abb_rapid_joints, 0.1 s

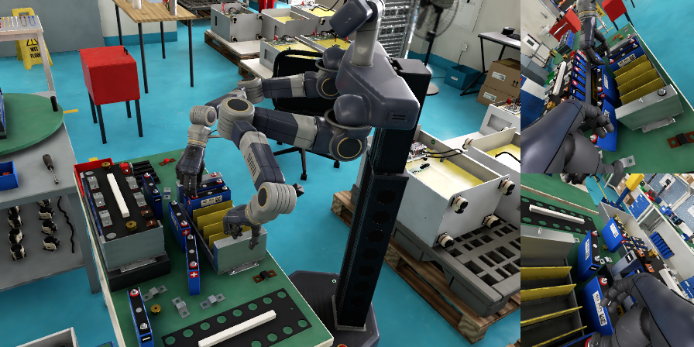R joints 5 76 -82 66 87 -56 -20, 514 132 165, -1 2 -100, 23 97 2, 36, tips 15 21 125, 24 72 125, 7 72 126, -10 40 66, -21 39 60. L joints 7 97 97 104 -79 -115 -152, 333 409 218, 0 0 -100, -71 71 0, 40, tips 15 -19 124, 24 -74 126, 6 -74 125, -10 -40 66, -21 -39 59. Torso joints 612. Base. Camera 290 1222 962, 1 -83 -55, -100 -5 6
T_ROB_R: MoveAbsJ [5.1,76.0,-81.7,66.3,86.8,-55.8,-20.4], vmax, fine, tool0;
T_ROB_R: g_MoveTo 36.0;
T_ROB_R: Set_thumb [15.4,21.4,124.7];
T_ROB_R: Set_index [23.9,72.3,124.9];
T_ROB_R: Set_middle [6.6,72.3,125.6];
T_ROB_R: Set_ring [-9.8,40.1,66.1];
T_ROB_R: Set_little [-21.1,38.8,59.8];
T_ROB_L: MoveAbsJ [6.8,97.4,97.2,103.6,-78.9,-114.5,-152.0], vmax, fine, tool0;
T_ROB_L: g_MoveTo 40.1;
T_ROB_L: Set_thumb [15.1,-19.1,124.0];
T_ROB_L: Set_index [23.5,-74.1,125.6];
T_ROB_L: Set_middle [6.2,-74.4,125.3];
T_ROB_L: Set_ring [-9.8,-40.3,66.4];
T_ROB_L: Set_little [-20.9,-39.3,59.2];
Set_torso [611.7];
Set_base [0.0,0.0,0.0];

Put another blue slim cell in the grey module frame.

T_ROB_R: MoveAbsJ [1.2,78.4,-86.2,66.8,73.1,-51.1,7.9], vmax, fine, tool0;
T_ROB_R: Set_thumb [15.5,20.9,124.2];
T_ROB_R: Set_index [23.9,72.5,125.4];
T_ROB_R: Set_ring [-9.9,39.9,66.0];
T_ROB_R: Set_little [-20.8,38.7,59.8];
T_ROB_L: g_MoveTo 40.2;
T_ROB_L: Set_thumb [15.2,-19.0,124.0];
T_ROB_L: Set_index [23.3,-74.1,124.8];
T_ROB_L: Set_middle [6.1,-74.5,125.9];
T_ROB_L: Set_ring [-10.1,-40.2,65.9];
T_ROB_L: Set_little [-21.1,-39.2,59.5];
